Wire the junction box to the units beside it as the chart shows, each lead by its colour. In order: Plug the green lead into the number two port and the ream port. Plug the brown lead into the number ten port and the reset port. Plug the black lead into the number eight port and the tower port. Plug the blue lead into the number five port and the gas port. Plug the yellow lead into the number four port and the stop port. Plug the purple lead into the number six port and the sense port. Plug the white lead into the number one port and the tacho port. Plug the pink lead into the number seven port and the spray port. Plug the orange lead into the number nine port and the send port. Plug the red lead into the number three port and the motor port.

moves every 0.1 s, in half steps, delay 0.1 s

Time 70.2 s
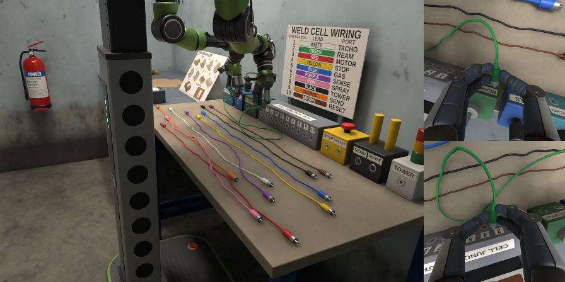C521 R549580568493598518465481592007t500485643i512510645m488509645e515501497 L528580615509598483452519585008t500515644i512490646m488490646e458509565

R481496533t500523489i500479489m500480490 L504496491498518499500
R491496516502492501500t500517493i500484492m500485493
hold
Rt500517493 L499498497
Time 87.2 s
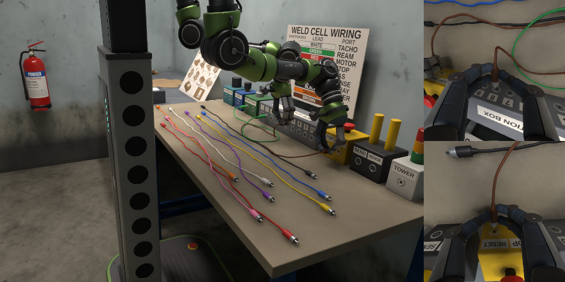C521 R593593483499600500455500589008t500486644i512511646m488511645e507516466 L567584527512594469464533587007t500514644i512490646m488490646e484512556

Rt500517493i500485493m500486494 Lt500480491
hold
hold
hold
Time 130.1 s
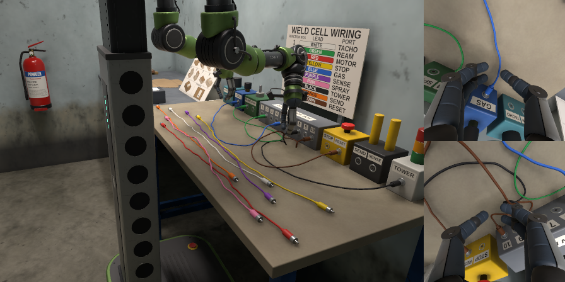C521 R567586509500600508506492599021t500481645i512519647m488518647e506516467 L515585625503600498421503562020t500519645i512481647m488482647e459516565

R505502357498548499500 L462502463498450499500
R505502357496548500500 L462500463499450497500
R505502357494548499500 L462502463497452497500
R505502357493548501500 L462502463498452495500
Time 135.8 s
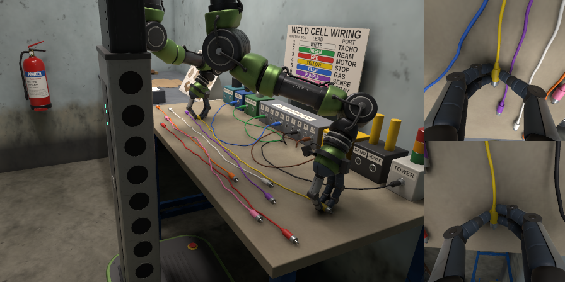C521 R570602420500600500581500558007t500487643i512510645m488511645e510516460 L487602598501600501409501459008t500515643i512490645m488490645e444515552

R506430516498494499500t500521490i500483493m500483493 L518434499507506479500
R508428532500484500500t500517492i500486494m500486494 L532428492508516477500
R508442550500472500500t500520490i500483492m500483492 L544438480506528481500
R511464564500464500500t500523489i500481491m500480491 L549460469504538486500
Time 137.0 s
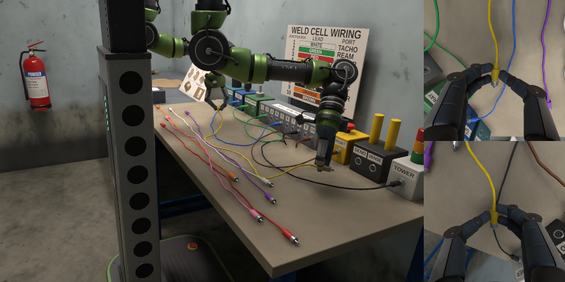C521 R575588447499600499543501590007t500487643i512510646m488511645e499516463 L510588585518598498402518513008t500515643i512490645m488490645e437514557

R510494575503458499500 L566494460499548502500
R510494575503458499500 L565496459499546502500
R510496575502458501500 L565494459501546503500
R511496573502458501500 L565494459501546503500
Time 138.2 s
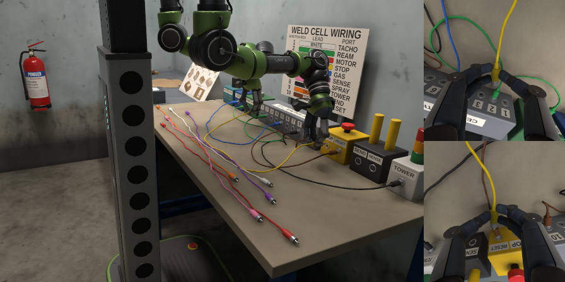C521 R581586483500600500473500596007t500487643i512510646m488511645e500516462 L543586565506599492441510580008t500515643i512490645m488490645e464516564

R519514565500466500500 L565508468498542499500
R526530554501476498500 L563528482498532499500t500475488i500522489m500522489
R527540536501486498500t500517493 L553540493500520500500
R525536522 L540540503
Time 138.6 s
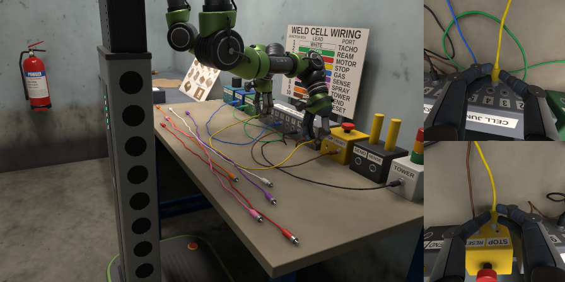C521 R585589493500600499456500590007t500487643i512510646m488511645e504516465 L553588561504599490460511591008t500515643i512490645m488490645e473515562

R517526512t500520491i500482492m500482492 L524528504501504498500
Rt500519491i500483492m500483492 L511516505
Rt500517493i500485493m500485493
L499502502
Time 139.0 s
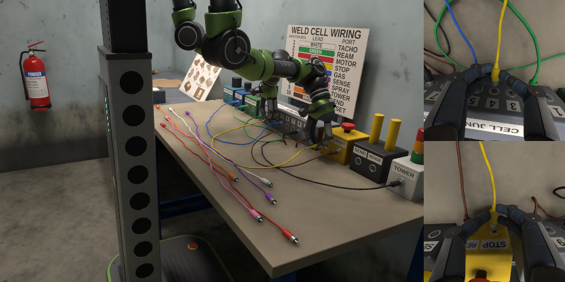C521 R588593495500600500455500589007t500486644i512510645m488511645e508516467 L558593561503599490463510592008t500515643i512490645m488490645e479514561

hold
hold
hold
R504502502500494500500 L505502502
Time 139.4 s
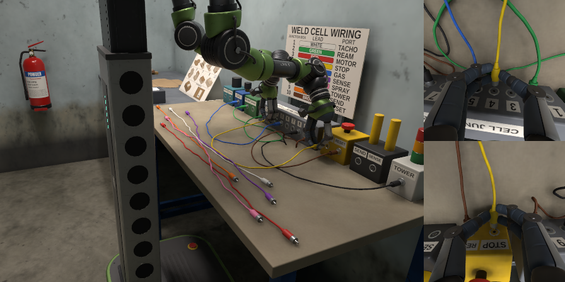C521 R588593495500600500455500589007t500486644i512510645m488511645e508516467 L558593562504599490463511592008t500515643i512490645m488490645e479514561

R509506504500490500500 L513504506
R511506505500490500500 L515506507
R509504504 L513504506
R507502503 L509502504
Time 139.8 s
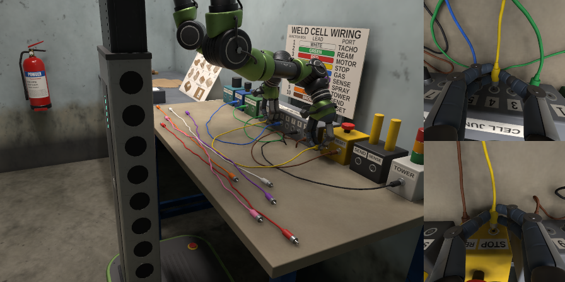C521 R589594496500600500451500587007t500486644i512510645m488511645e509516468 L560594562504599490463511592008t500515643i512490645m488490645e481513561

R505500502500498500500 L506500505
R505498502 L505498504
R505498502 L505498502
R507498503 L505498502
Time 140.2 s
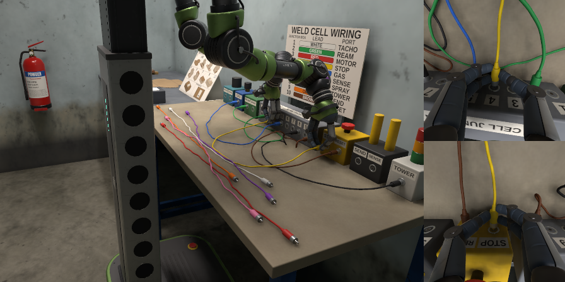C521 R590594496500600500450500587007t500486644i512510645m488511645e510516468 L561594563504599490463511592008t500515643i512489645m488490645e483513561

R507498503t500519491i500484492m500484492 L507498503
R509498504t500521489i500481491m500481491 L509498504
R511498505t500524487i500479489m500479489 L509498504
R511498505t500525487i500478489m500478489 L511498505
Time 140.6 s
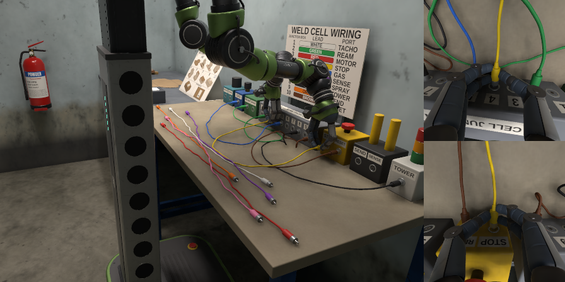C521 R591594496499600500450500587007t500487644i512510645m488511645e511516469 L562594563503599490463510592008t500515643i512489645m488490645e484513561

R515496507 L513498506
R515496507 L515498507i500523488
R518496508 L516498507
R520496509 L518496508
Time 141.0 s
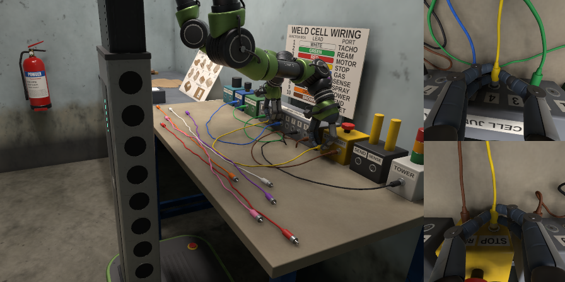C521 R592594497499600500450500587007t500487644i512510645m488511645e512516470 L562594564503599490463510592008t500515643i512490645m488490645e485512561

R522496510 L522496510
R526496511 L524496511501500498500
L522498510
R514498508t500526485i500479489m500479489 L513498506
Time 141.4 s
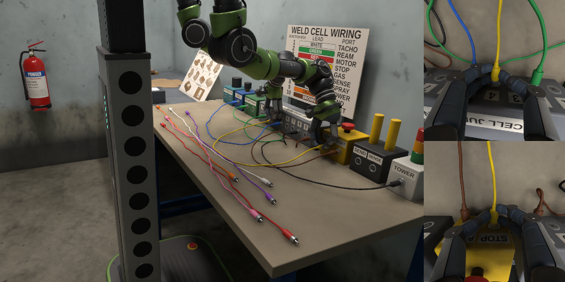C521 R593594497499600499450500587007t500487644i512510645m488511645e514515470 L563594564503599490463510592008t500514643i512489645m488489645e487512562

R506498505 L505498502t500474486i500521490m500521490
R499500502 L500500500
R496500500 L496500498
R497500501 L498500499
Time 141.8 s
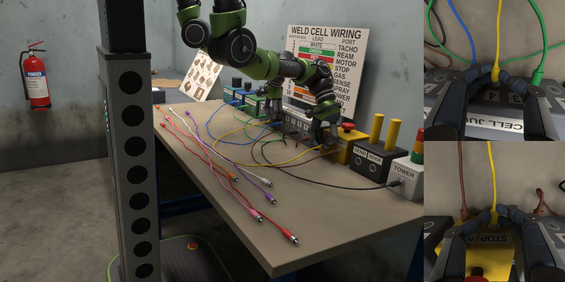C521 R593594497499600500450500587006t500487643i512510645m488511645e513516470 L563594564503599490463510592008t500514643i512489646m488489646e486512562

R501500503 L502500501
hold
R503498503 L504498502
hold
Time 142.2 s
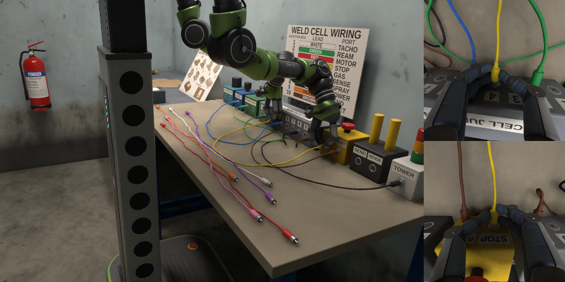C521 R593594497500600500450500587006t500487643i512510645m488511645e513516470 L563594564504599490463510592008t500514643i512489646m488489646e486512562

hold
Rt500523487i500482491m500481491 Lt500486494i500512495m500511495
Rt500512495i500492496m500491496 Lt500501500i500501500m500501500
Rt500498500i500504500m500503500 Lt500501500i500499500m500499500
Rt500493502i500508501m500508501 Lt500502500i500498500m500498500
Rt500493502i500508501m500508501
R499500502t500494502i500507501
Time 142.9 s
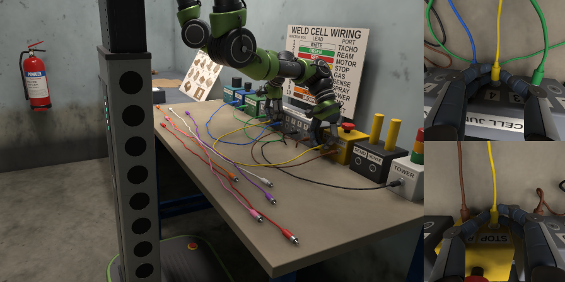C521 R593594497500600500450500587013t500484644i512514646m488514646e513516470 L564594564504599490463510592012t500517644i512487646m488488646e486512561

R494494499t500498501i500503501m500502501 L496494498
R488482497i500500501 L491484496
R483464490500504500500t500501500i500499500m500499500 L482466496500498500500
R475444482500508500500 L471446500500494500500
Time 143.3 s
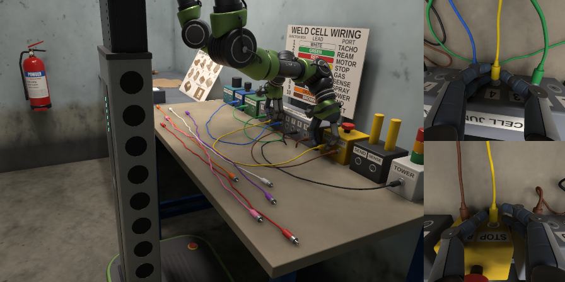C521 R593593497500600500450500587024t500479646i512520647m488519647e512516469 L564594564504599490463510592013t500517644i512486646m488487646e485512562

R467444470500518500500 L456444511500486500500t500500501i500497500m500496500
R458462457500532500500 L438460527502474501500i500496500
R452482446500542500500 L422482542502464501500t500501501
R448496440500546500500 L412496550501458503500m500498501
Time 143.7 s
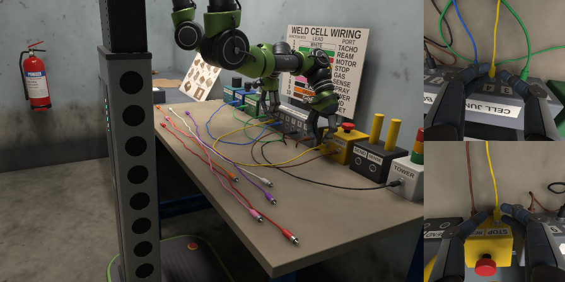C521 R588586493500600500458500591022t500480646i512519647m488519647e507516466 L558586565505599491457510590016t500517644i512484646m488484646e478514562

R449500438500548500500 L408500553501456503500t500501501
R447502437499548502500 L406502552501456503500
R447502437499550502500 L406502552502454501500
R447500437499550502500 L406502552500454500500
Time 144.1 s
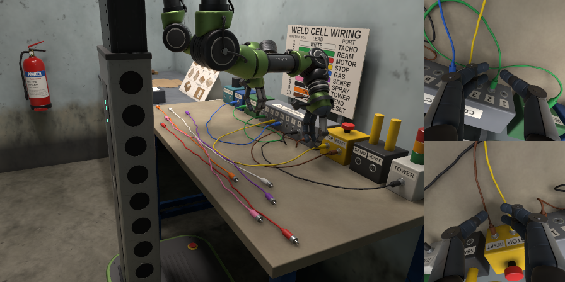C521 R580585483500600501483499599022t500480646i512519647m488519647e500516463 L544585574506600493437509577019t500519645i512483646m488482647e466516564

R447502437500548500500 L406502552498454499500t500501500i500499501m500499500
R447502437498548499500 L406502552497454497500
R447502437498548499500 L406502552497454497500
R446502439499550502500 L405502551499454497500
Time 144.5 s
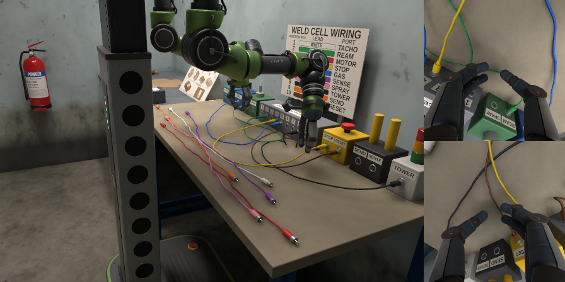C521 R572586473500600501510499599022t500480646i512519647m488519647e494516460 L529586582508599493419511558020t500519646i512482647m488482647e454516564

R447502437499550502500 L406502552501456498500
R447502437499548502500 L406502552502456501500
R445502436500548500500 L406502552501454503500
R445500436498548499500 L405502551503454503500
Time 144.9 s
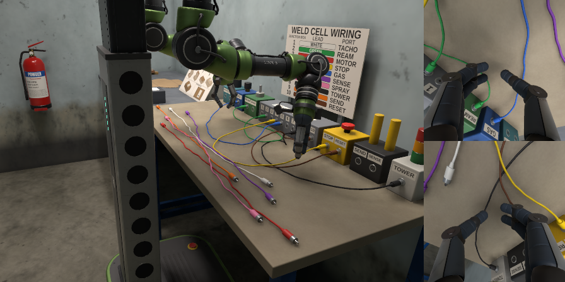C521 R564586463500600501537500593022t500480646i512519647m488519647e488515460 L514586591511599495407512536021t500520646i512481647m488481647e444515559

R445500436498548499500 L406500552502454505500
R447502437497548501500 L406502552502454505500
R447502437499550502500 L406502552502454505500
R447502437499550502500 L409502551502454505500
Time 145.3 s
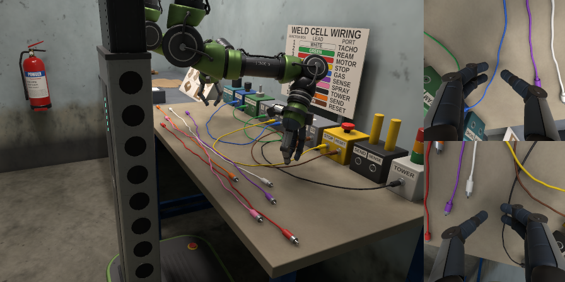C521 R555586453500600500561500579022t500480646i512519647m488519647e481514462 L499586600510599498401510511021t500520646i512481647m488481647e440514553

R445508436500548500500 L409508551500456509500
R444516433498548499500 L412520550500458511500
R444530433498544499500 L418532546499464513500
R449542438497538501500 L428542542499470513500
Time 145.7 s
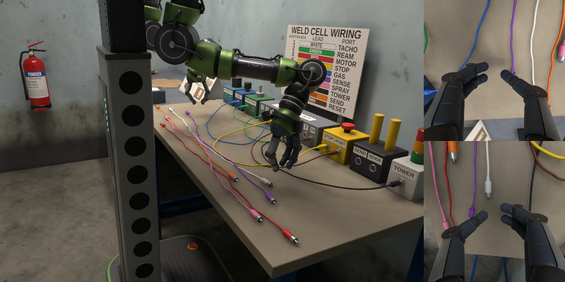C521 R547588442500600501580499560022t500480646i512519647m488519647e478513468 L484588608507600500401507485021t500520646i512481647m488481647e442514547

R458544448499530502500 L444542532500476511500
R469536462499520502500 L461534524499484508500
R480524476500512500500 L476522514499490506500
R489514486498506499500 L488512508
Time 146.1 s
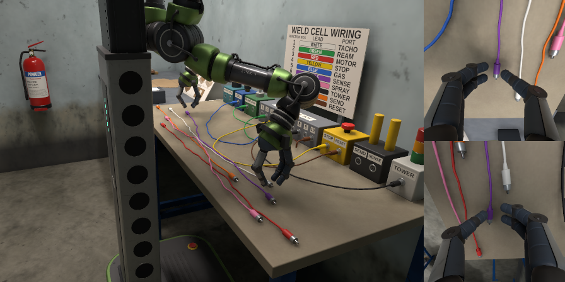C521 R539594433500600501590500544022t500480646i512519647m488519647e480513473 L474594614501600500404501471021t500520646i512481647m488481647e448515548

hold
L497502501
hold
hold
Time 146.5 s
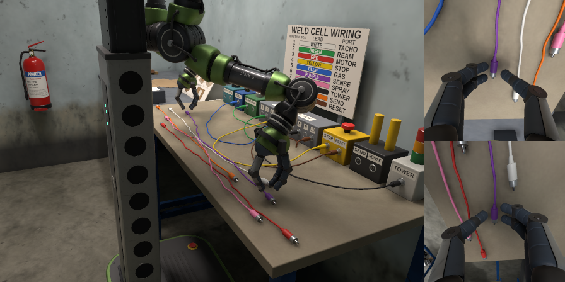C521 R538596432500600500591500541022t500480646i512519647m488519647e480513473 L473596615500600500405500469021t500520646i512481647m488481647e449515549

R501502498500502500500 L500504500
R500506496500506500500 L499510497
R502512490500512500500 L500520496
R502518486500516500500 L500528496
R502526486500516500500 L502532496
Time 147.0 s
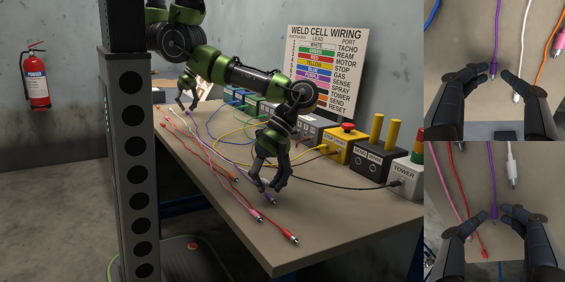C521 R538597431500600500593500538022t500480646i512519647m488519647e481514473 L473598615500600500405499469021t500520646i512481647m488481647e449515549

R500530489500514500500 L501530498
R501530494 L499526497
R499526497 L498520499
R501518498 L498514499
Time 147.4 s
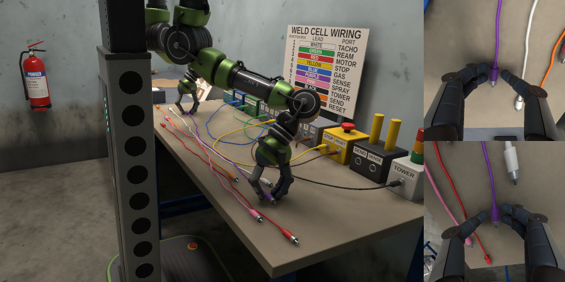C521 R539602429500600500595500531022t500480646i512519647m488519647e484514472 L473602614500600500405500469021t500520645i512482647m488482647e450515551

R500512500t500505500i500496500m500496500 Lt500496500i500504500m500504500
Ri500495500m500495500 Li500505500
Lt500496500m500505500
Rt500505500i500495500m500495500 Lt500495500i500505500m500505500
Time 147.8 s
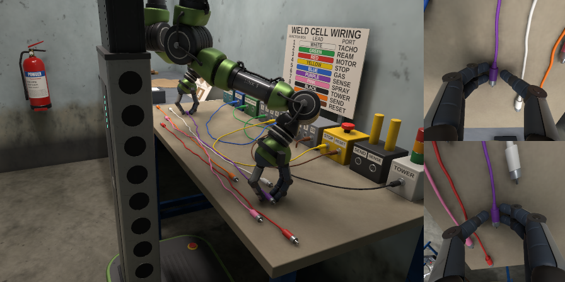C521 R538602429500600500595500530017t500482646i512516647m488516647e485514472 L473602614500600500405500469017t500518645i512484646m488484646e450515551

Rt500505500i500495500m500495500 Li500505500
Ri500495500m500495500 Lm500504500
Rt500503500i500495500m500495500 Lt500495500i500505500m500504500
Rt500506498i500496499m500496499 L503514499501500498500t500500501i500499500m500505500
